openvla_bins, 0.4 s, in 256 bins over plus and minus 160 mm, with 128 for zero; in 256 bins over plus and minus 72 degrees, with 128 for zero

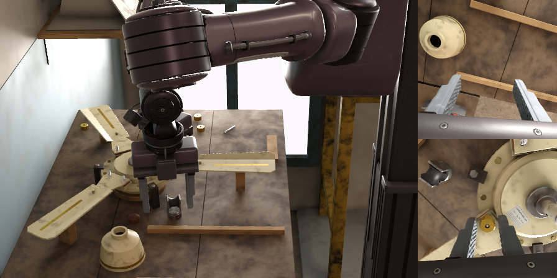R -88 48 1476, 3 86 50, -80 -28 53, 28. L -73 113 1235, 3 86 51, 99 -9 9, 67. Base. Camera 861, -3 -86 -50

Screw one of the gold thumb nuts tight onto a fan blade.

128 127 128 126 60 88 64 128 128 128 128 128 128 156 128 128 128
